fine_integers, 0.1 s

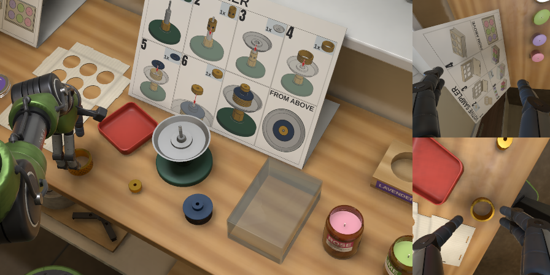R 312 92 58, -2 -3 -100, -71 -71 3, 65, tips 0 -42 146, 12 41 147, -12 40 147. L 383 547 280, 35 29 -89, -94 11 -33, 126, tips 0 75 145, 12 -74 147, -12 -74 147. Base. Camera 39 -726 1154, 35 48 -80, 77 -64 -4
31186,9223,5781,28748,-11908,-98,6487,0,-4160,14561,1151,4056,14654,-1152,4018,14697,38310,54734,27976,-18379,19462,-400,12610,0,7518,14543,1151,-7405,14655,-1152,-7405,14655,0,0,0

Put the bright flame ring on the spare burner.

31154,9387,5669,28830,-11912,-123,6517,0,-4161,14562,1152,4019,14659,-1151,3989,14702,38329,54697,27992,-18367,19450,-407,12610,0,7520,14542,1151,-7410,14652,-1151,-7410,14652,14,-12,-4
